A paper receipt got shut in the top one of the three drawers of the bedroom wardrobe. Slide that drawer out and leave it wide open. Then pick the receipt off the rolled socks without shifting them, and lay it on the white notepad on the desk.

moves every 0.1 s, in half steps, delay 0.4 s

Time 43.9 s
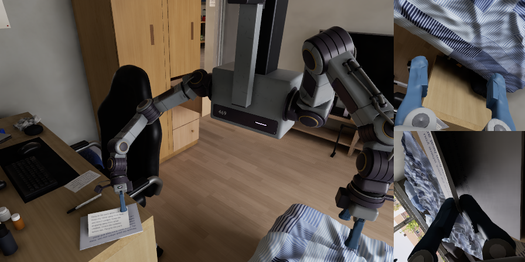C528 R434675419525567430477574563001e449604498 L590615349495600498466496406072e575521394

hold
hold
hold
hold
R500496496512500504500
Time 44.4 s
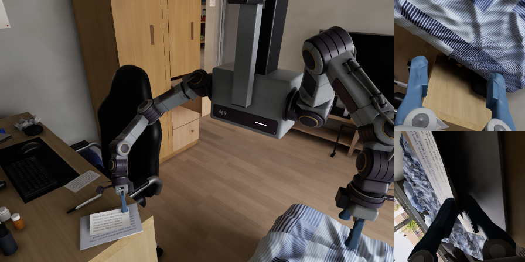C528 R434677420525567430477574563001e449605499 L590615349495600498466496406072e575521394

R502494494524500508512
R502492492532500512500
R504492490536500512526
R504494490536500514500
R504494488536500514527
R504496488536500514500
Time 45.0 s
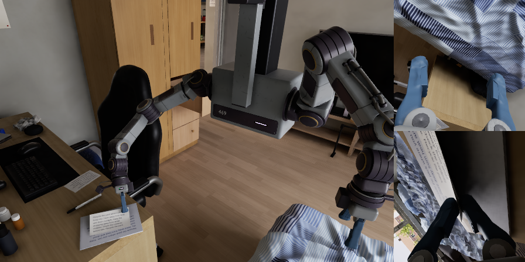C528 R435676420523575438474566570006e448603497 L590615349495600498466496406072e575521394

R504498490536500512524
R498494506526500510500
R492484522512500504500
R486464536498500498500
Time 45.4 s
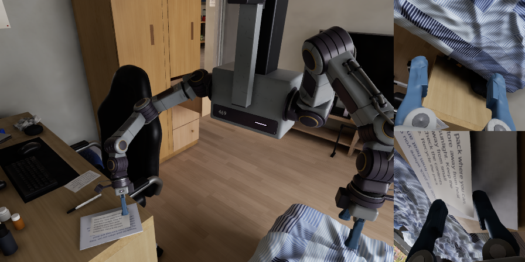C528 R435675418517586452471551581036e447600492 L590615349495600498466496406072e575521394

R484444542486500494500
R484422542476498492500
R484406542470498488500
R484402542468498488500
